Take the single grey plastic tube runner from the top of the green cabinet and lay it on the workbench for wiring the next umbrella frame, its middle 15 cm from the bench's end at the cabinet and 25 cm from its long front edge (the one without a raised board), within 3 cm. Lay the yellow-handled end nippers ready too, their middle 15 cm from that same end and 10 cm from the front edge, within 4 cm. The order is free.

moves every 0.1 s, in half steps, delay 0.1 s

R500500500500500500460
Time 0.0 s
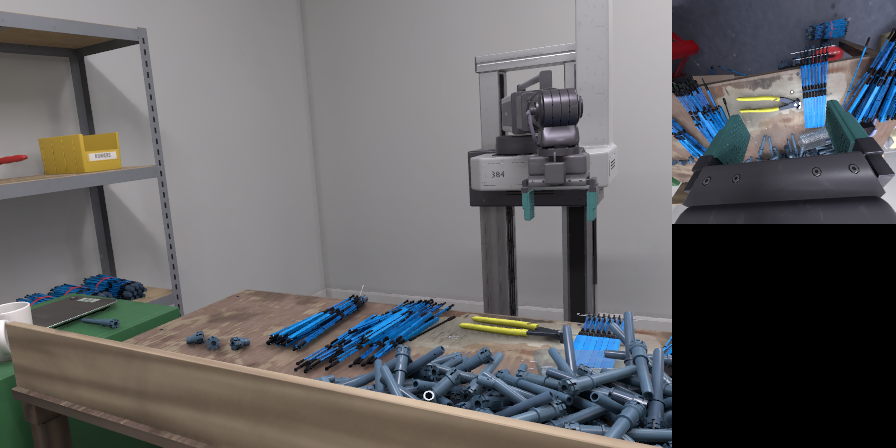C509 R600544500500600500585500448094e605495524

R482500497500494502460
R456500494500486506460
R424500489500476510500
R401500486500468512500
R387498485499464514460
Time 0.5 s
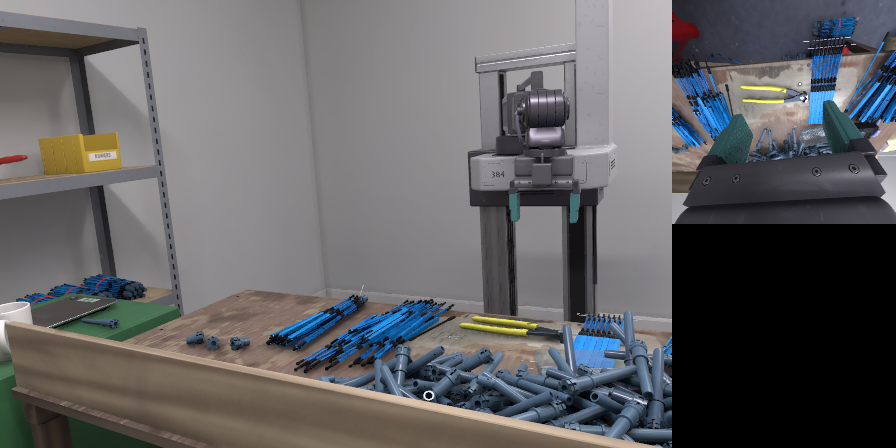C509 R590544498496600499591503458082e600495523

R384498487501464516466
R384498487503462516500
R386496489505462516500
R386496489505462514500
R390496491507464514500
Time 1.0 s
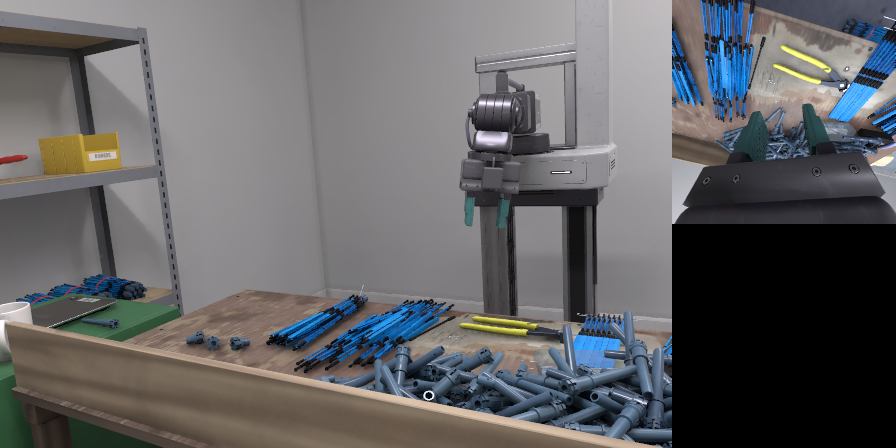C509 R562543495485599498598515488044e581495519

R390496491509464514500
R392494494509464514500
R392494494511464514500
R392494496513462515500
R396494494513464515500
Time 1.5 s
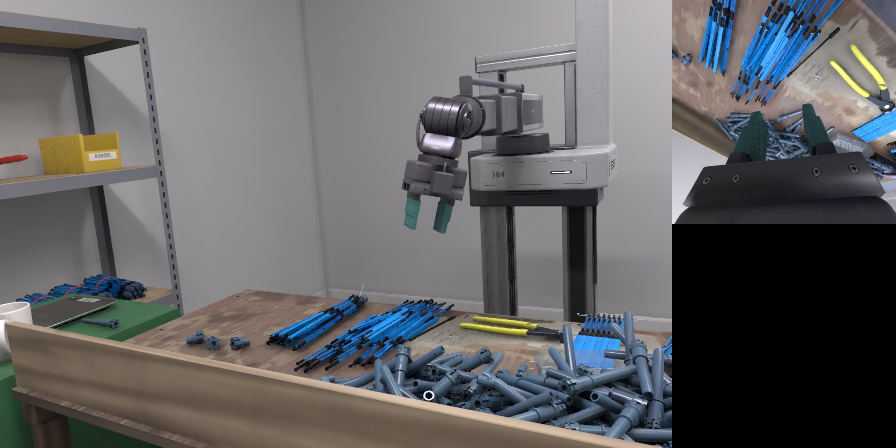C509 R535542494474597500595525520044e562495516

R398492496513464515500
R398492498515464513500
R398492496517466513500
R400492498519466513500
R402492498520466511500
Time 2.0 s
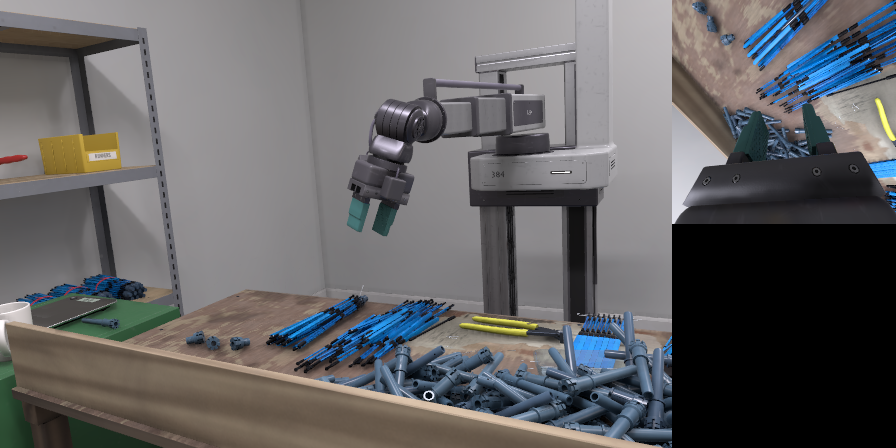C509 R510540493464593503581530551044e544495512

R402492498520466511500
R402490498520466511500
R406490498522468511500
R406490500522468509500
R408490500522470509500
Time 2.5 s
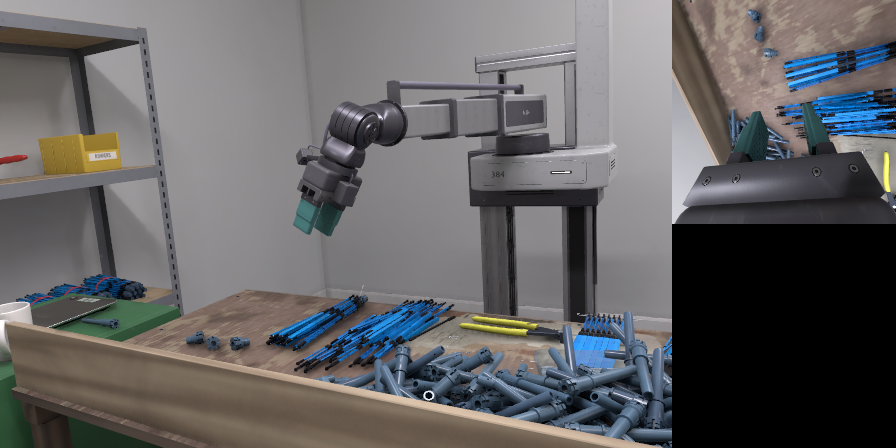C509 R486538492455589508560524576044e526495509

R414490500522470507500
R418490499522472507500
R416490499524472507500
R418490501524472507500
R426490501522474505500
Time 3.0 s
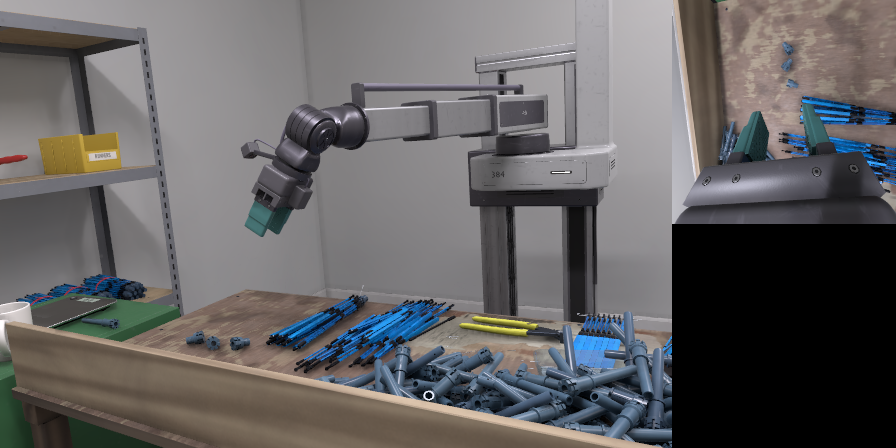C509 R465536493448584512538510592044e509495505

R442492500518480505500
R462494500512488502500
R476496501506492502500
hold
R496498500
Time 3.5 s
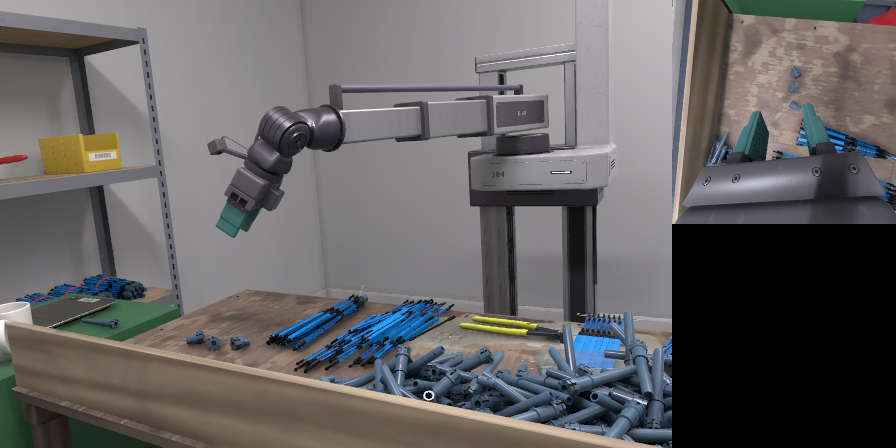C509 R454535493444581514525500597044e499495504

R500500500
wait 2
B500499500
B500493500
B500484500
B500475501
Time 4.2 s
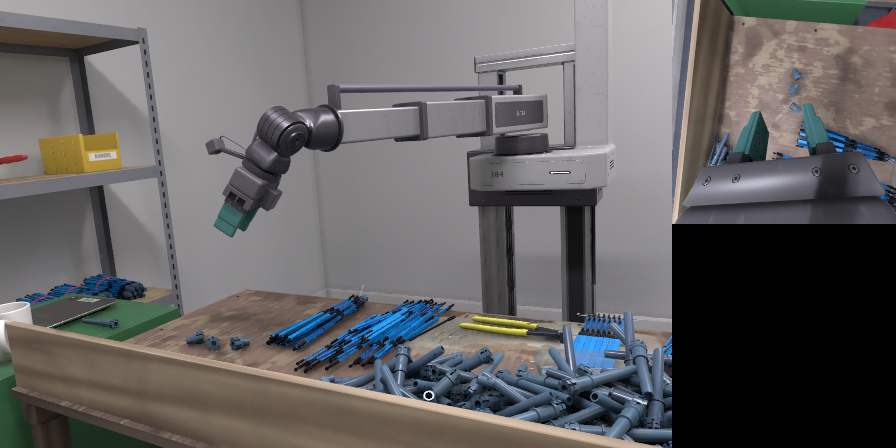C509 R452534493443581514525500597044e498495504

B499466501
B499457501
B500451502
B500444502
B499440502
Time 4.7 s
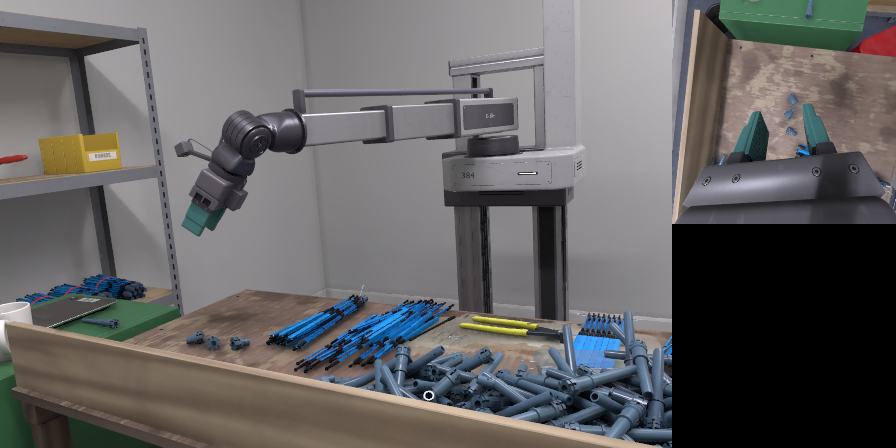C509 R434535504444581514524500597044e482495514

B498435502
B499432502
B499431502
B498431502
B498432502
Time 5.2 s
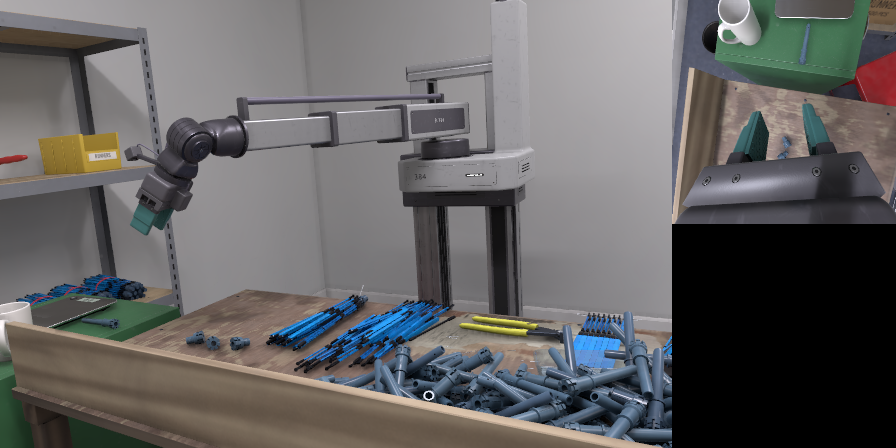C509 R405535522443581513524500597044e453495532

B499434502
B499438502
B498443501
B498449501
B499454501
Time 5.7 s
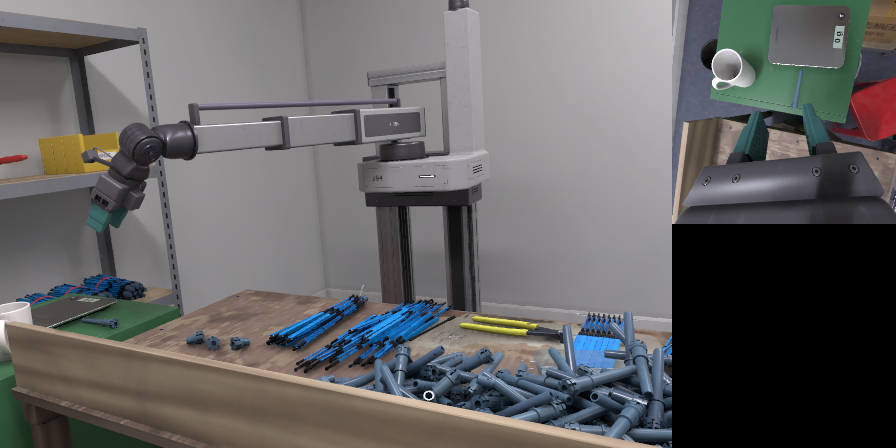C509 R377534539443581513523500597044e424495550

B499463501
B499471501
B499479501
B499488501
hold
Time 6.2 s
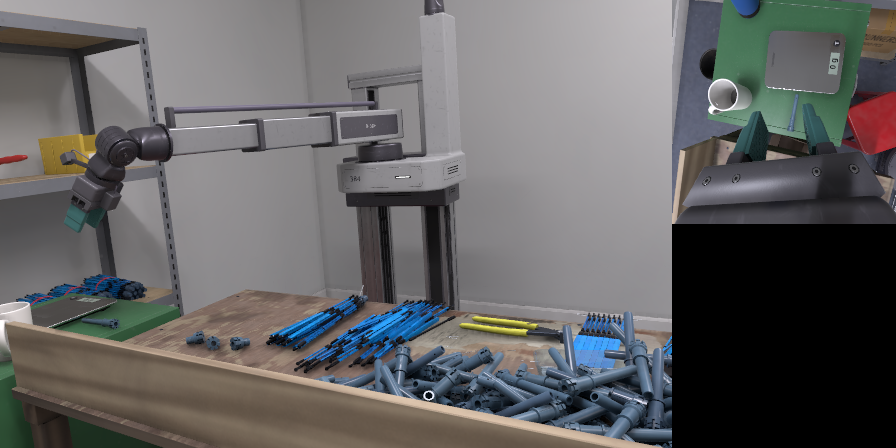C509 R363535548443581513523500597044e409495559

hold
hold
hold
hold
hold
hold
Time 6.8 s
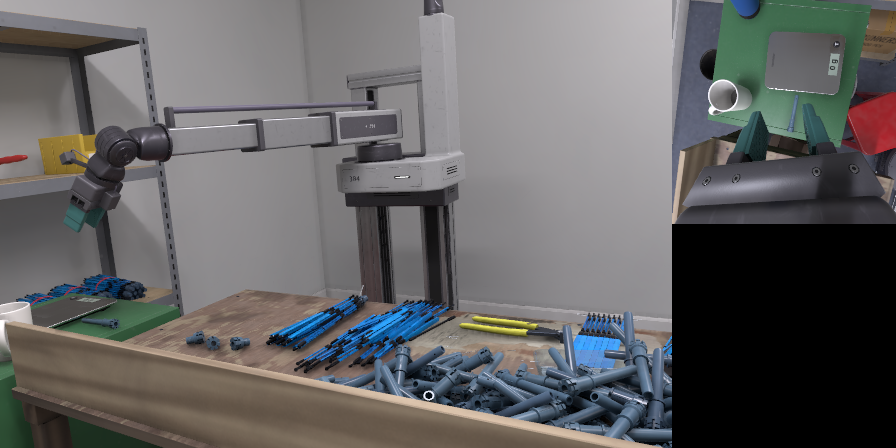C509 R363535548443581513523500597044e408495560

R500506500e500506500
R500518500e500518500
R500532500e500532500
R500546500e498542500
R500558500e496548500
R500564500e494550502
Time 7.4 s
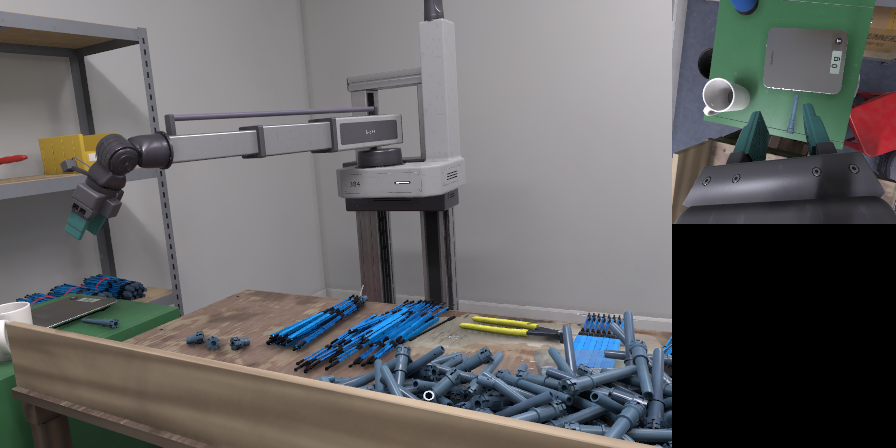C509 R363540548443581513523500597044e408500560

R500560500e496548500
R500560500e498550500
R500560500e498548500
R500556500e500548500
R500556500e500548500
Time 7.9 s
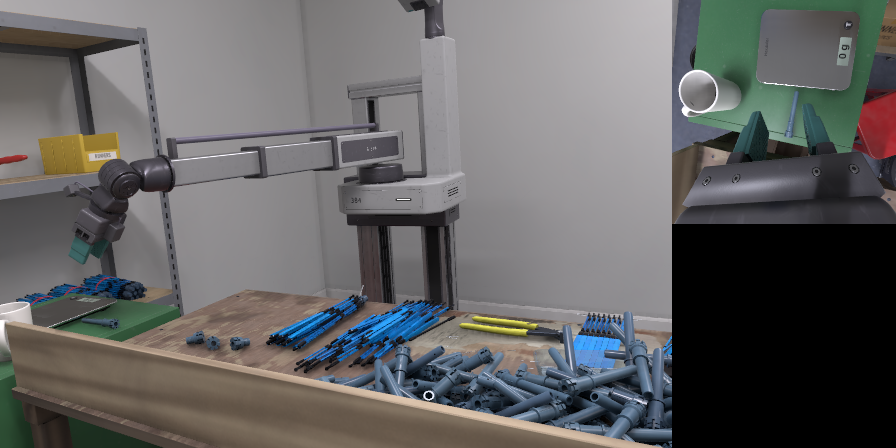C509 R363553548445582512523500597044e407513560

R500558500e500548500
R500558500e498548500
R500558500e498548500
R500554500e502548498
R500544500e506546498
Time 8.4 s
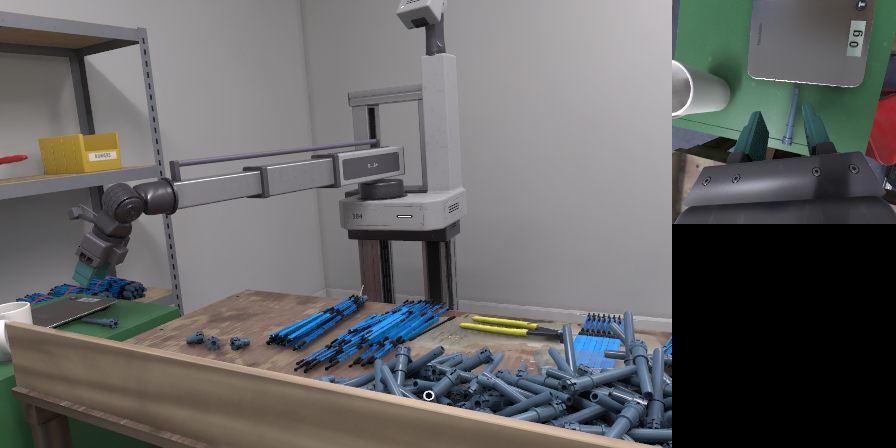C509 R363565548445582513523500597044e408525560

R500528500e504532498
hold
hold
hold
hold
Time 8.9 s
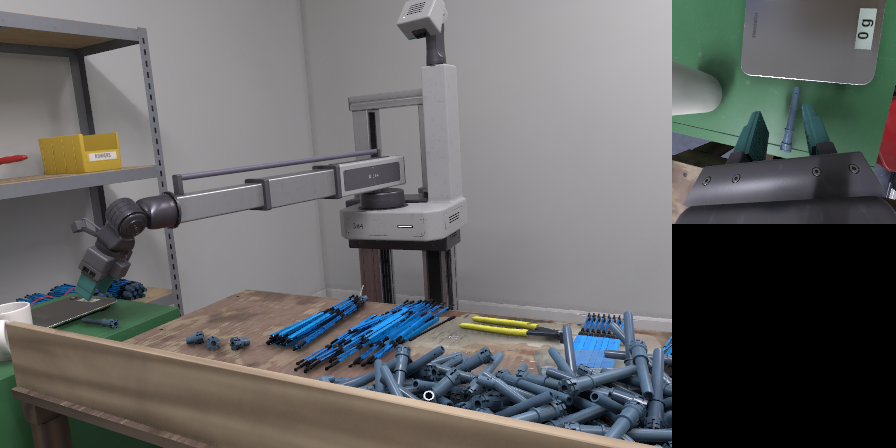C509 R363571548443581513523500597044e408532560

R498500502500502500500
R496500504500504500500
hold
R498500502500502500500
hold
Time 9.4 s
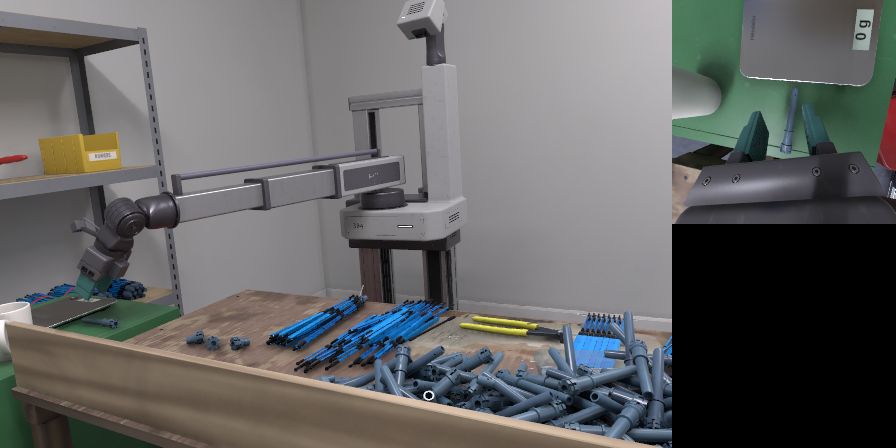C509 R363571548443581514524500597044e408532560

hold
R500504500
R500516500e500516498
R500534500e500532498
R500552500e498546500
R500560500e496550500
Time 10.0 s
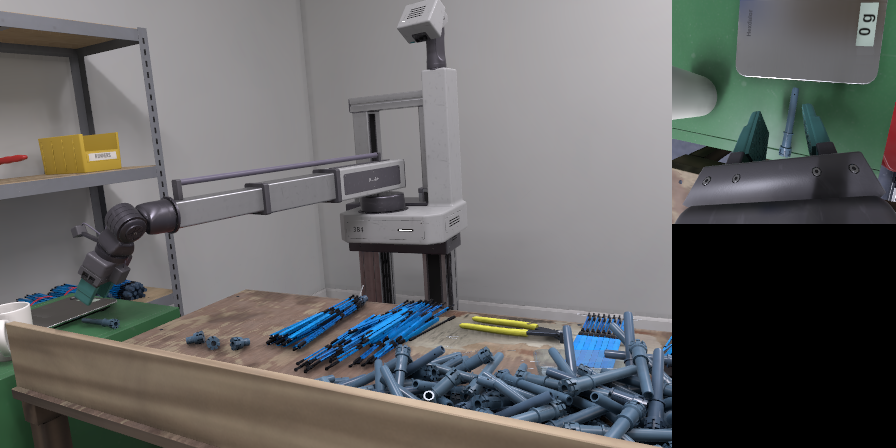C509 R363575548444581514525500597044e407535560

R500562500e496550500
R500554500e500548498
R500542500e504544498
hold
hold
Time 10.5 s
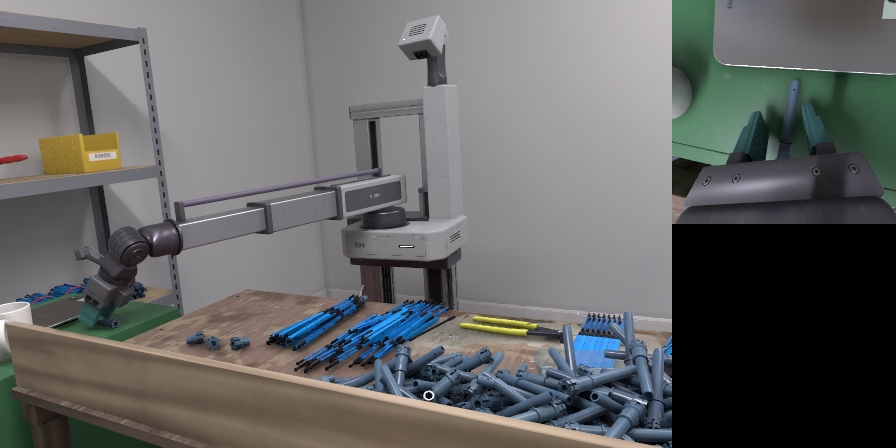C509 R363588548444581514525500597044e407547560

hold
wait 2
R500500500500500500496
hold
hold
R500500500500500500496
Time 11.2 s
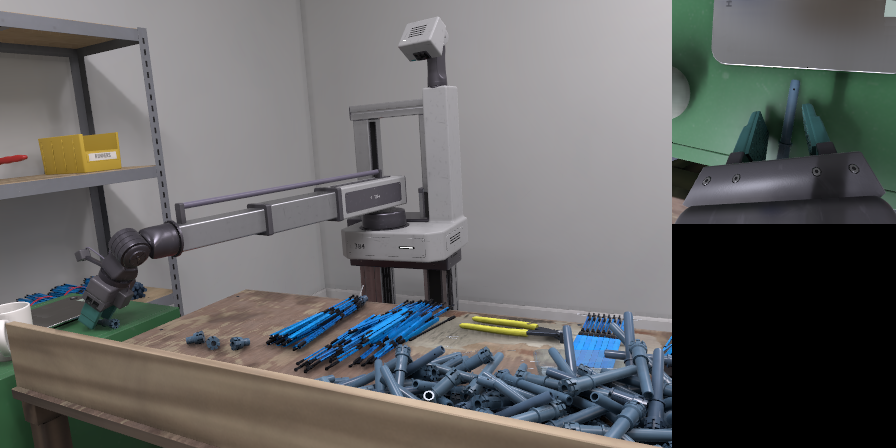C509 R363588548443581514525500597042e407548560

R500500500500500500496
R500500500500500500496
R500500500500500500496
R500500500500500500496
R500500500500500500496
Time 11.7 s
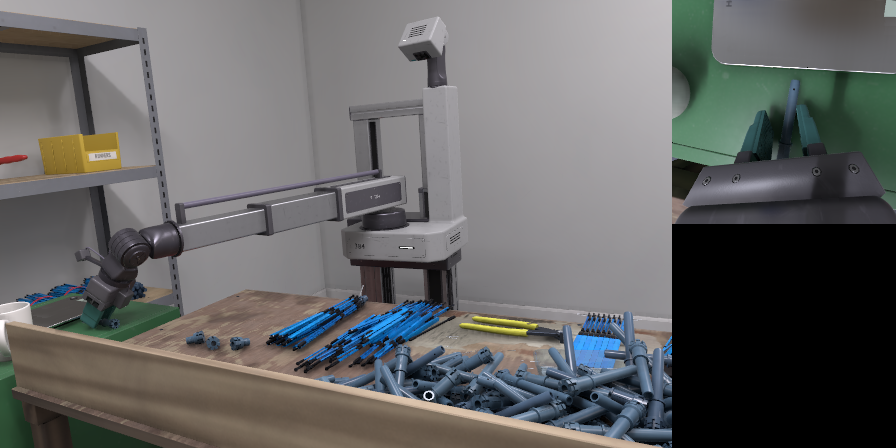C509 R363588548443581514525500597032e407548560

R500500500500500500496
R500500500500500500496
R500500500500500500496
R500500500500500500496
R500500500500500500496
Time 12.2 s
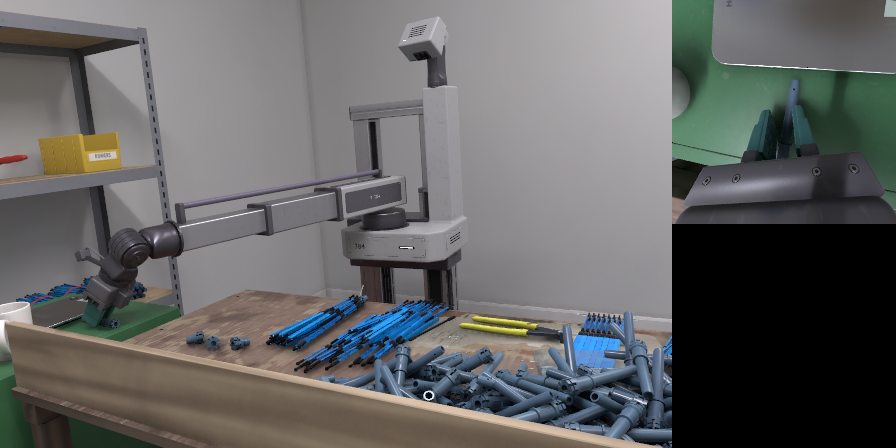C509 R363588548443581514525500597022e407548560

R500500500500500500496
R500500500500500500496
R500500500500500500496
R500500500500500500496
R500500500500500500497
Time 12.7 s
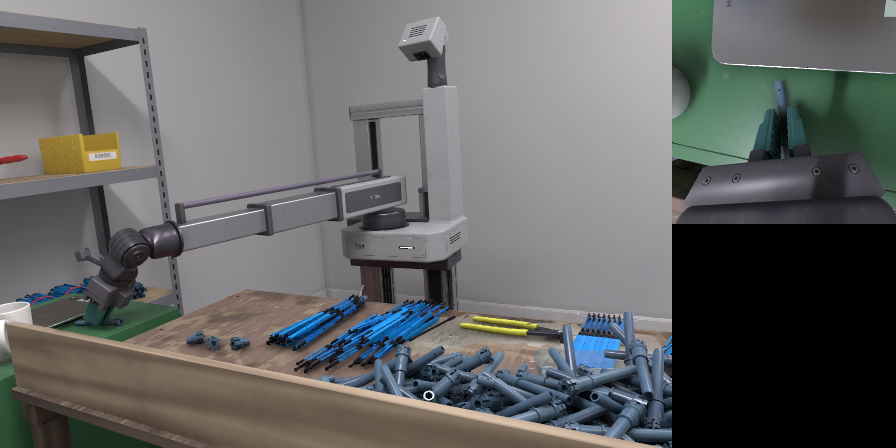C509 R363588548443581514525500597012e407548560

hold
R500500500500500500497
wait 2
R500498500
R500488500e500488498
R500472500e500472498
R500454500e502458498
R500448500e502452498
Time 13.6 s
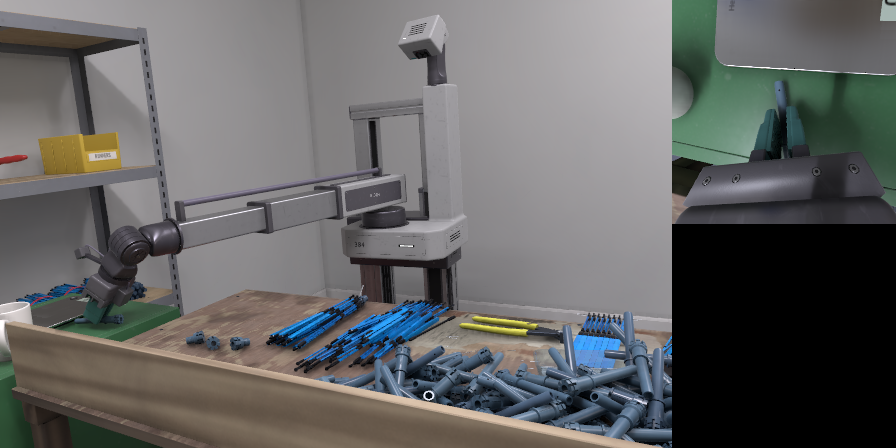C509 R363585548443581514525500597011e407546560

R500450500e500450498
R500462500e500462498
hold
hold
hold
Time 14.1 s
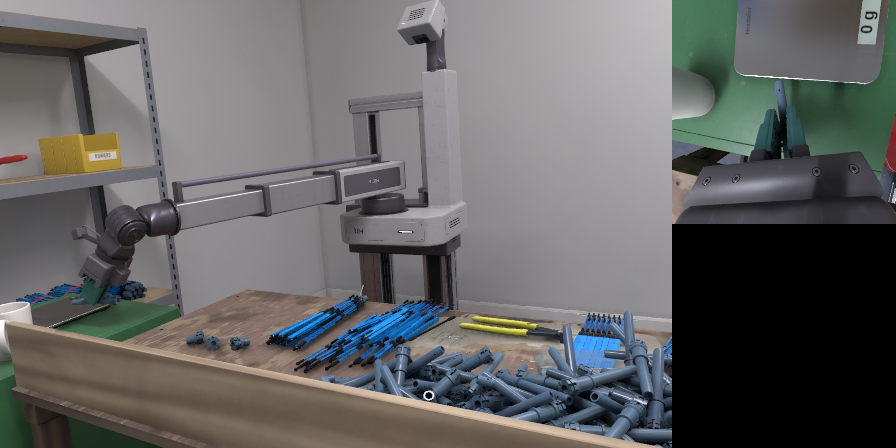C509 R363575548443581514525500597011e407536560

hold
R504500498
R526500493500496500500
R555500484500492500500
R585500474500486500500
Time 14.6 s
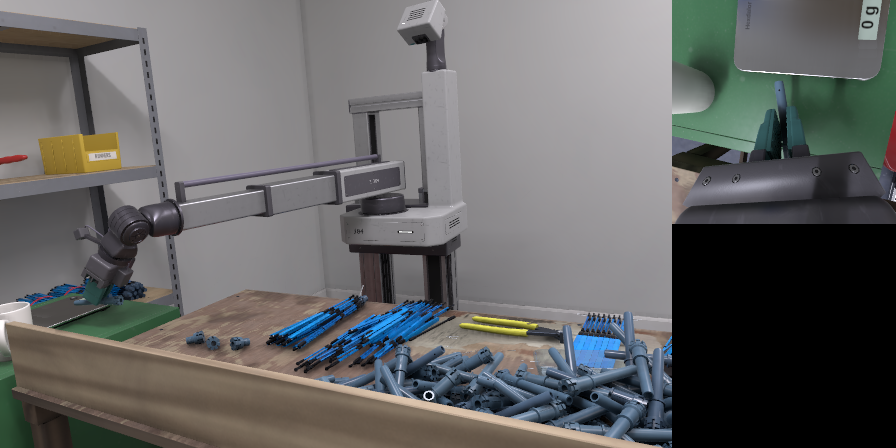C509 R366576547443581513523500597011e409536560

R603500468502482500500
R614500465502480500500
R616500465500480500500
R616502463500478500500
R614502463500478500500
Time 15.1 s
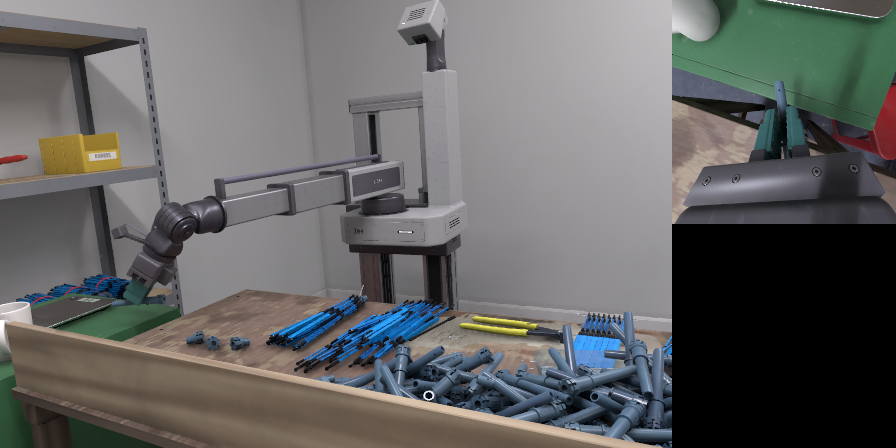C509 R392575539442581505508500600011e432536557

R614500463500478498500
R614500463500478498500
R616500463500478498500
R612502463500480500500
R597502468500482500500
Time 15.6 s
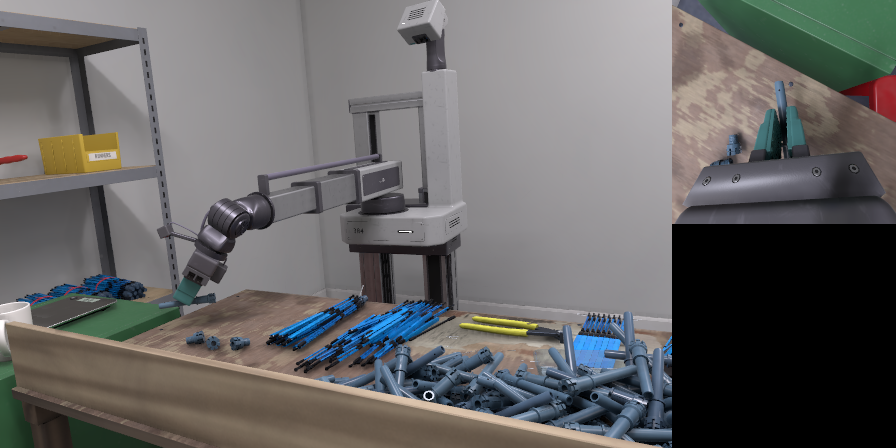C509 R420575530442581494489499599011e458536555

R575502475500486500500
R547500484500490498500
R526500491
hold
hold
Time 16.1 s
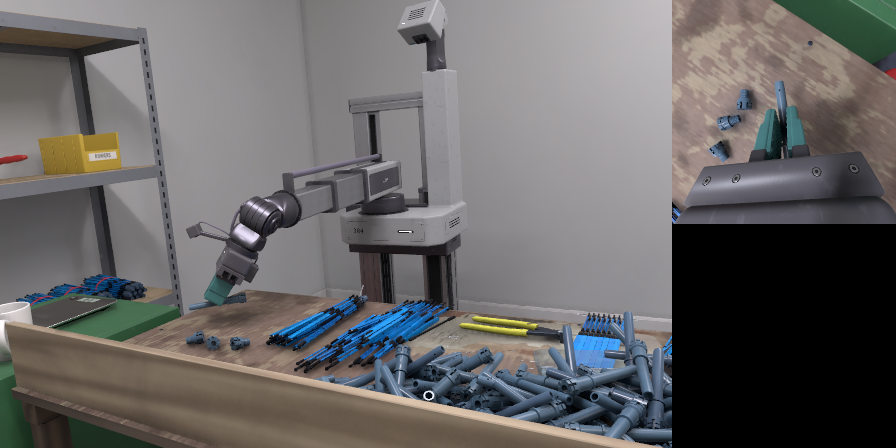C509 R434575525443582489480499598011e472536554

hold
R500502500
R500512500e502512502
R500526500e502528502
R500542500e498540502
R500552500e498548502
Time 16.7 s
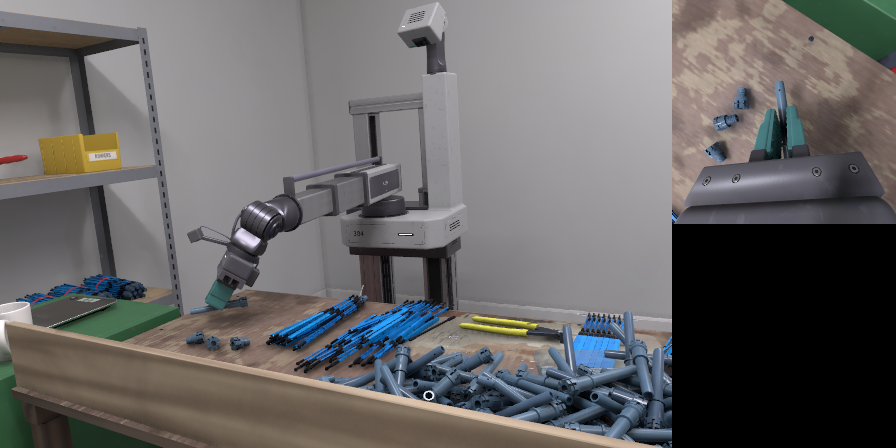C509 R434579525443582489480499598011e472538554

R500552500e500550502
R500538500e502540502
R500520500e502520502
R500504500
hold
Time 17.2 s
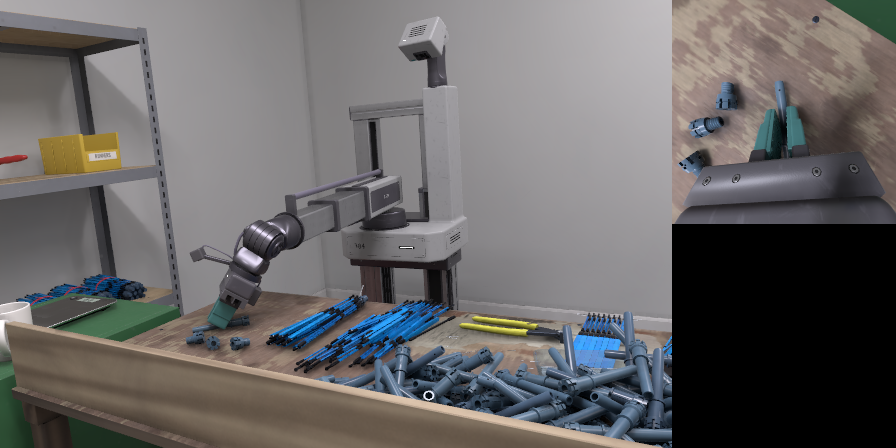C509 R434588525443582489480500598011e472548554

hold
hold
hold
hold
hold
R500500500
hold
hold
hold
R500500500500500500526
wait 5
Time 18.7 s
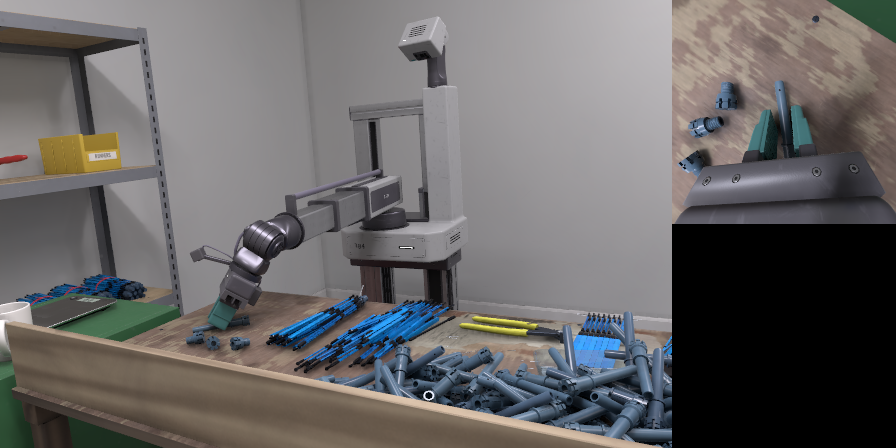C509 R434588525443582489480500598025e472548554

hold
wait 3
R500498500
R500490500e500490500
R500474500e500474500
R500456500e502460500
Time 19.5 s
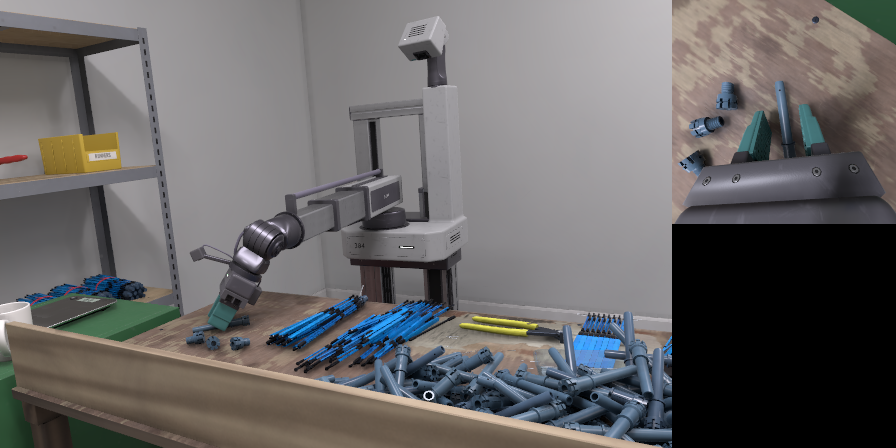C509 R434587525443582489480499598037e472547554

R500442500e504452500
R500438500e504450500
R500440500e504452500
R500442500e502450500
R500444500e500452500
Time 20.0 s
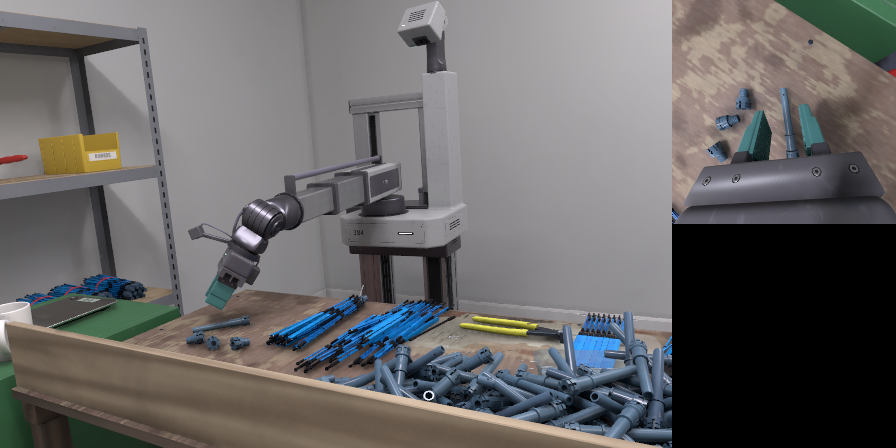C509 R434575525442581489480499598037e473536554

R500452500e496452498
R500470500e494466498
hold
hold
hold
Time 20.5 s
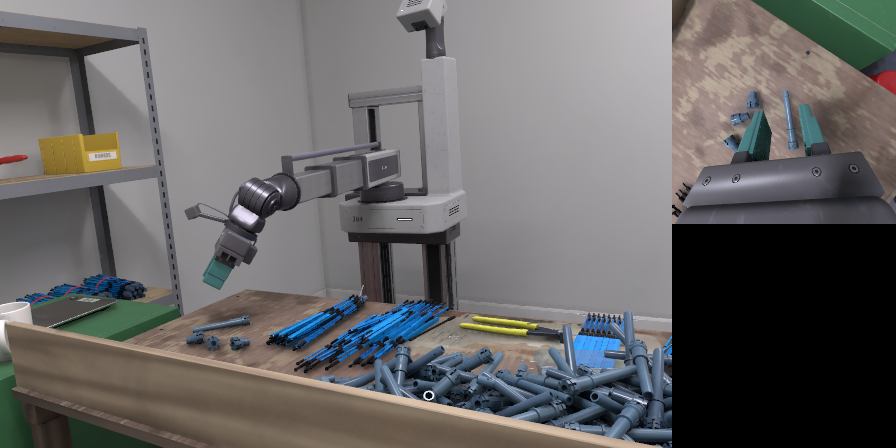C509 R434566525443582489480500598037e472526554

hold
R502500498498502500500
R512500489488510498500
R527500477476520493500
R543500466462530488500
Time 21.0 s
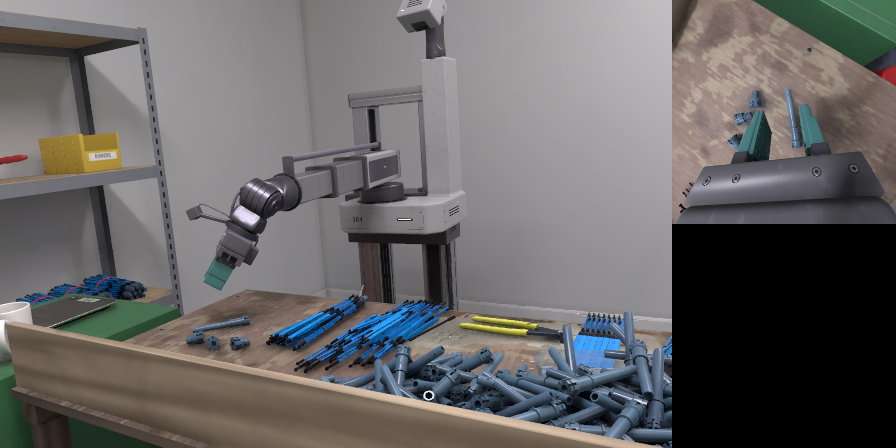C509 R436566524444582487484505599037e473527553

R556500458455538484500
R562500455451542482500
R564500455449544478500
R566500457451542474500
R566500459453542472500
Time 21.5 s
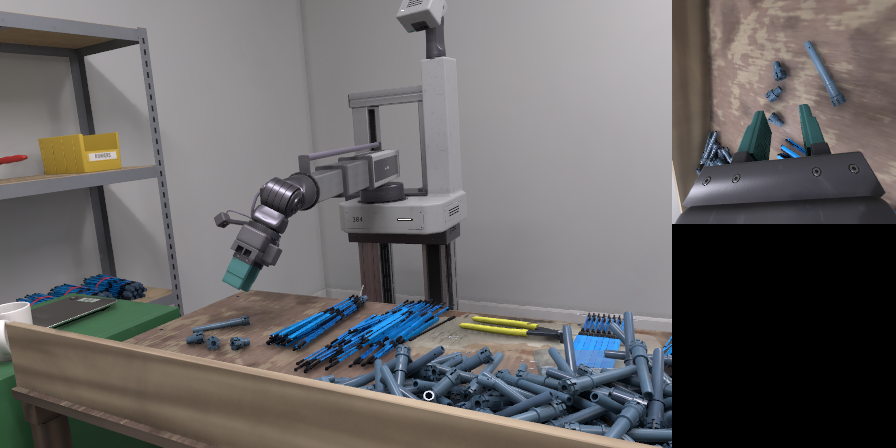C509 R450566514449582473520542589037e482527551

R570500457455542470500
R572500457457544466500
R574500459460544462500
R574500461460542460500
R574500463464542460500
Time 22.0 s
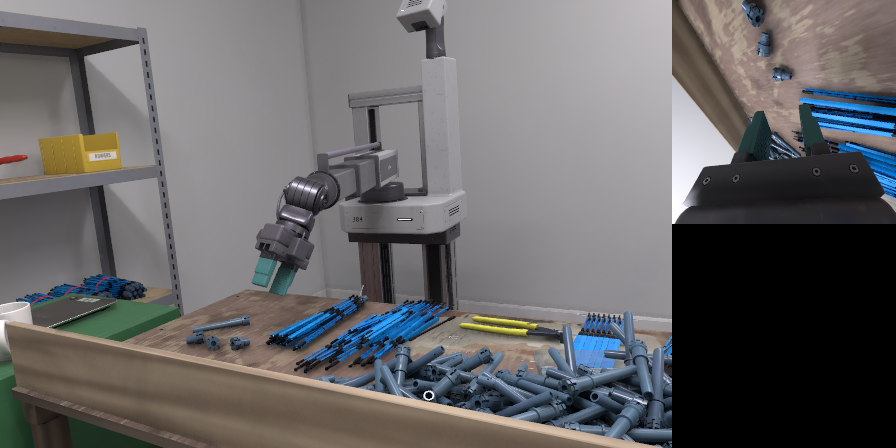C509 R467566503459582460562557554037e493527547

R576500465466542459500
R575500467468544455500
R577500469470542453500
R579500469474542453500
R581500469478542451500
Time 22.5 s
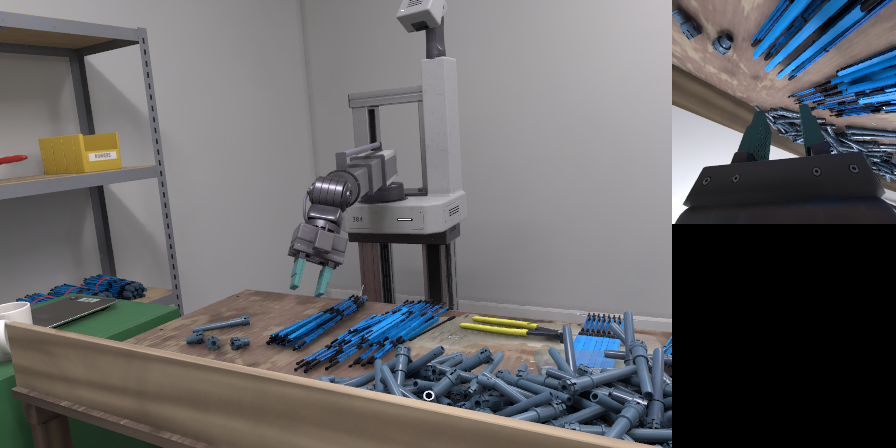C509 R486566495473582449592538511037e503527545

R581500473480542449500
R581500475482544447500
R581500477486544447500
R583500477488542447500
R583500479492542448500
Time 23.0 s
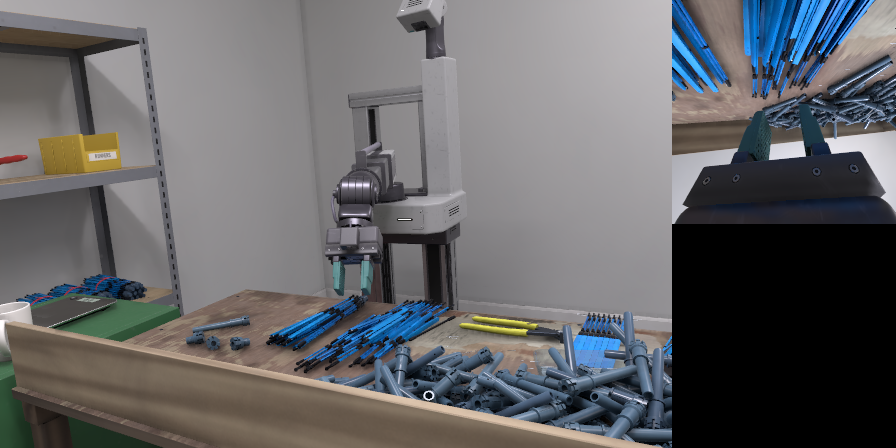C509 R506567488488582444596495472037e514527541

R583500483494542446500
R583500485498542446500
R583500487500544446540
R583500487504544446540
R583500489508542446540
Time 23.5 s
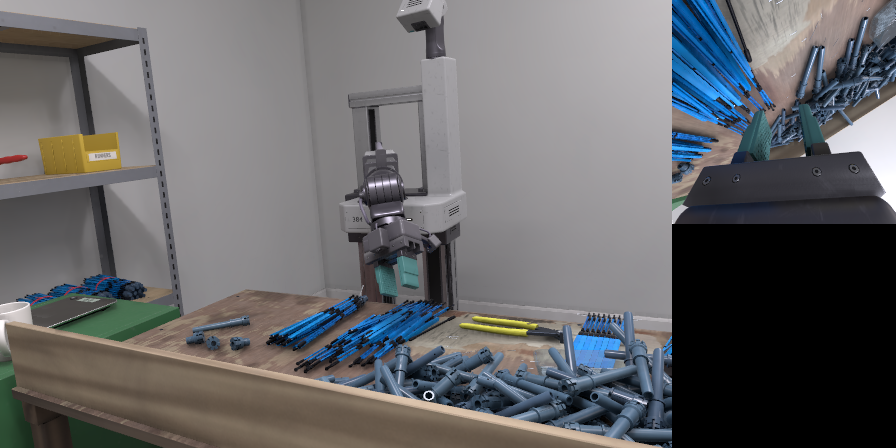C509 R526567484504582443567455441037e525527538

R580500491510542446540
R580500493512542446537
R580500495516544449500
R580500497520544451500
R578500499522544451500
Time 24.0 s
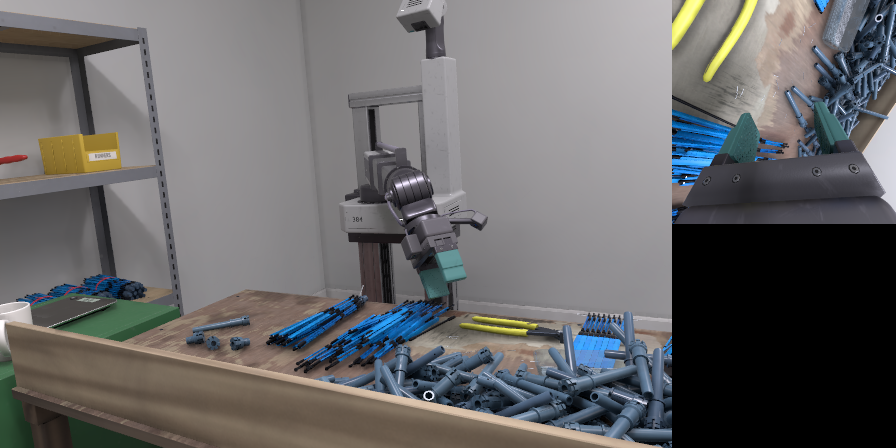C509 R546567483521582447517444419073e535527534

R578500501524542453500
R578500503528542455500
R576500503530544455500
R574500505532544457500
R572500505534542459500
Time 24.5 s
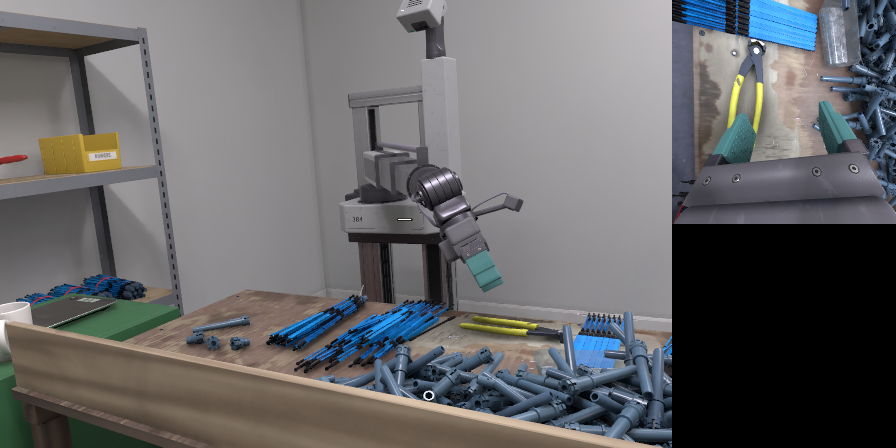C509 R566567483535582455466467412078e546527530

R564500507531538465500
R552500506527532473500
R534500505519522481500
R522500503512514489500
R512500500506506494500
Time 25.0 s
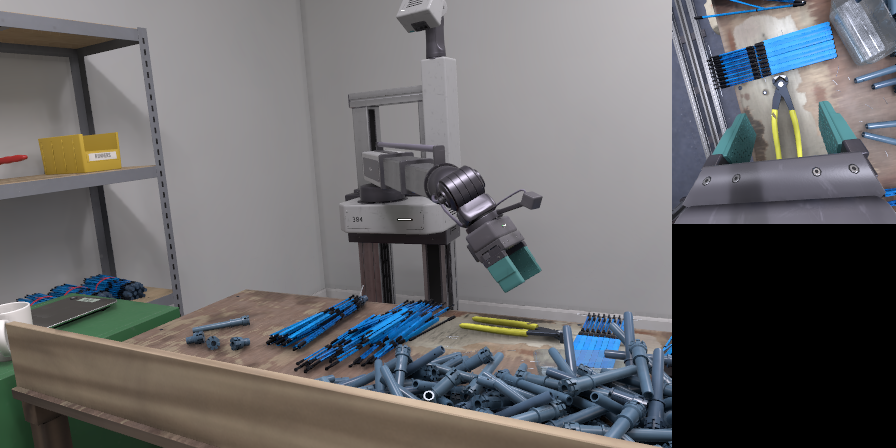C509 R578567484544582463438497421078e554527528

hold
R502498500502500500500
hold
hold
hold
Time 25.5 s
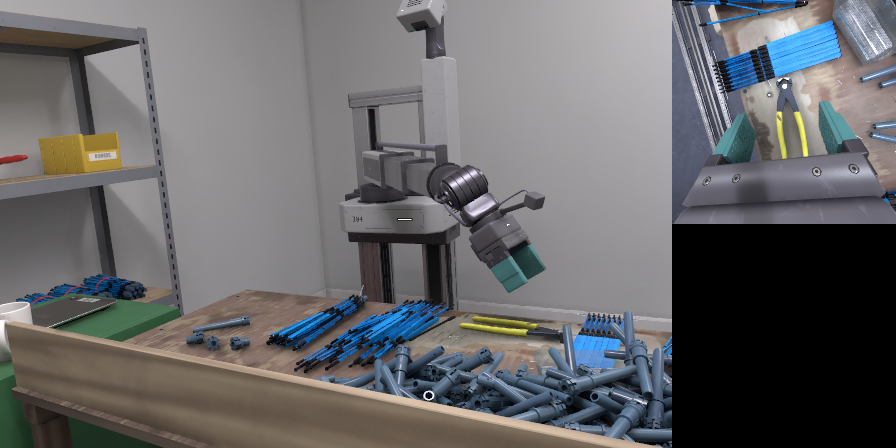C509 R579566484544582464437500422078e556526527

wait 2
R498504500
R498516500e498518502
R500534500e500532500
R500550500e502544500
R500560500e504550498
R500560500e504550498
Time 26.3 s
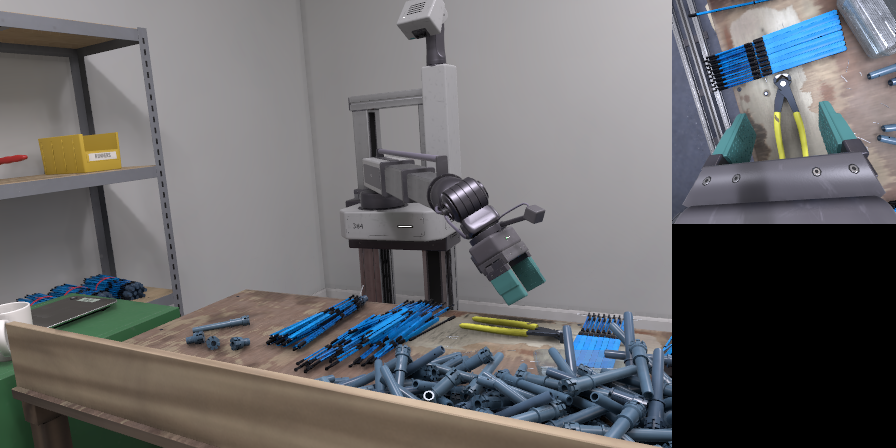C509 R579573484544583464437500422078e555532527

R502560500e502550498
R500558500e502550500
R500554500e498548502
R500542500e496546504
hold
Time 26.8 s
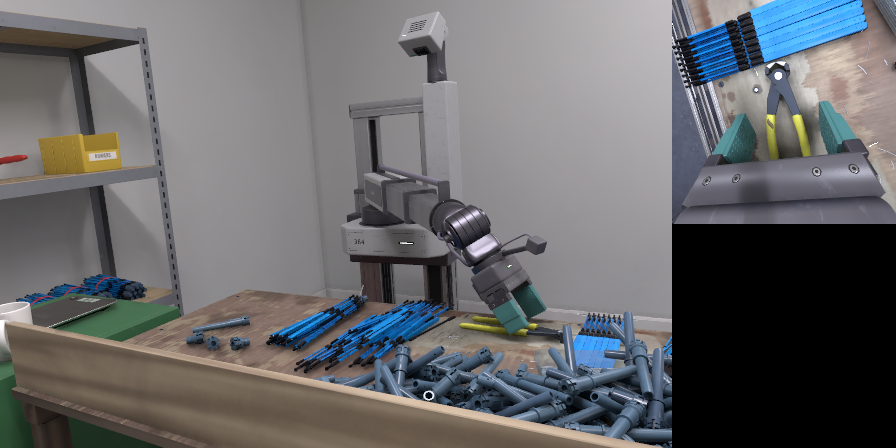C509 R579586484543583465437500422078e556544527

hold
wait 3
R500500500500500500460
R500500500500500500460
R500500500500500500460
hold
